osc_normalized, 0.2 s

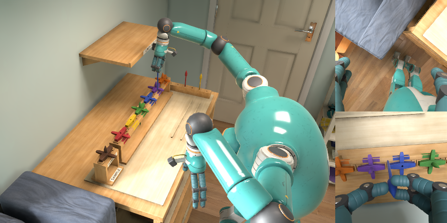R 507 -435 278, 11 4 -99, 24 97 6, 3, tips 0 -12 129, 12 8 130, -12 9 131. L 301 300 292, 0 0 -100, 34 -94 0, 126, tips 0 75 145, 12 -74 147, -12 -74 147. Base. Camera 334 991 1063, 6 -81 -59, -99 -11 4

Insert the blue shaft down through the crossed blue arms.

[0.185, 0.076, -0.034, 0.004, 0.014, 0.011, 1.00, 0.000, 0.000, 0.000, 0.000, 0.000, 0.000, 0.000, 0.000, 0.000, 0.000, 0.000, 0.000, 0.000, 0.000, 0.000, -1.00, 0.000, 0.000, 0.000, 0.000, 0.000, 0.000, 0.000, 0.000, 0.000, 0.000, 0.000, 0.000]
